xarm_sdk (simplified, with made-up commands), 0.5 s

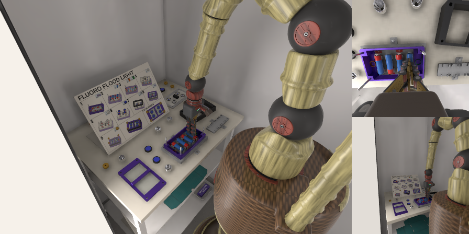R 369 -186 53, 0 0 -100, -33 -94 0, 0. Base. Camera 166 514 775, 29 -70 -66, -93 -38 0
arm.set_servo_cartesian([368.8, -186.0, 53.1, 179.8, 0.0, -19.2])
arm.set_gripper_position(0)
base.move(0.0, 0.0, 0.0)

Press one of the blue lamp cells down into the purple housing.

arm.set_servo_cartesian([368.0, -185.1, 41.5, 179.8, 0.0, -19.2])
arm.set_gripper_position(3)
